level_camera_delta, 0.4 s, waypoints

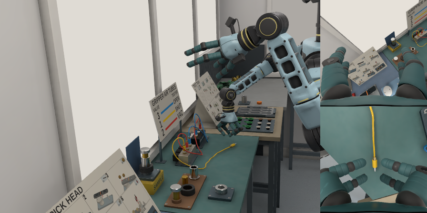R 309 679 1728, 1 99 -11, -62 9 78, 25, tips 19 -20 109, 19 21 109, -19 20 109, -19 -20 109. L 119 178 1042, -73 48 49, 68 41 61, 112, tips 19 66 131, 19 -66 131, -19 -66 131, -19 66 131. Base. Camera 737, -2 27 96, 100 7 0

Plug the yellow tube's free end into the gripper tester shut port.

R506565501512495501500t500500500i500500500m500500500r500499500 L500500500500500500500 B500500500
